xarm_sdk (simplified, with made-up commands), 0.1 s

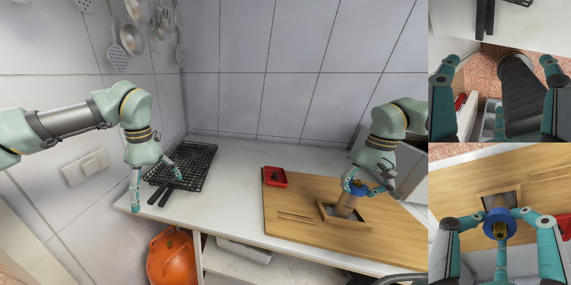R 230 -618 164, 0 0 -100, 99 15 0, 51, tips 0 -34 146, 32 11 146, -24 21 146. L 482 -15 203, 0 0 -100, 0 -100 0, 142, tips 0 82 147, 71 -41 147, -71 -41 147. Base. Camera 107 -43 501, 81 -39 -44, -43 -90 0
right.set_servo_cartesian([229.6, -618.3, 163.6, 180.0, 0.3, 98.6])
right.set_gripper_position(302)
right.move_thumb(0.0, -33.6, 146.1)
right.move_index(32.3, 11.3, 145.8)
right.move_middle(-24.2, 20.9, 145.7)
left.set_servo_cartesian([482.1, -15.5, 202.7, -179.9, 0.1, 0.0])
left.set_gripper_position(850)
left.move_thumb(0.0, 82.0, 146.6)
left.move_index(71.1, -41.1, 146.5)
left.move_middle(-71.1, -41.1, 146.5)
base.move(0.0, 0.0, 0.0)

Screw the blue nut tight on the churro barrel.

right.set_servo_cartesian([229.6, -617.8, 171.9, 179.9, 0.3, 97.3])
right.set_gripper_position(317)
right.move_thumb(0.0, -35.6, 146.1)
right.move_index(33.3, 13.2, 145.8)
right.move_middle(-26.2, 21.9, 145.7)
left.set_servo_cartesian([482.2, -15.7, 202.6, -180.0, 0.0, 0.0])
